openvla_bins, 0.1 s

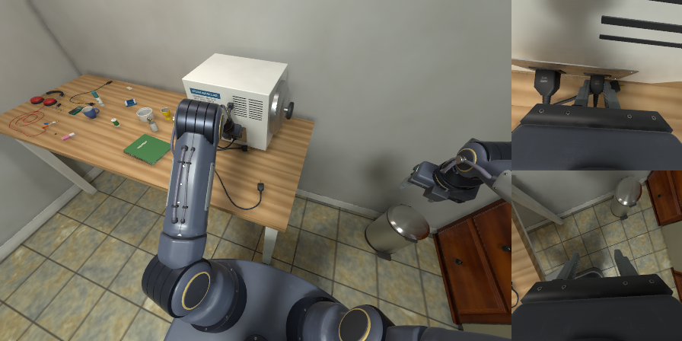R 465 60 529, 22 35 91, 81 46 -37, 66. L -102 -169 915, 16 17 97, 95 26 -20, 25. Base. Camera 697, 0 -62 -78

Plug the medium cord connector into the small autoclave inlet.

128 128 128 128 128 128 152 128 128 127 128 128 128 120 128 128 128
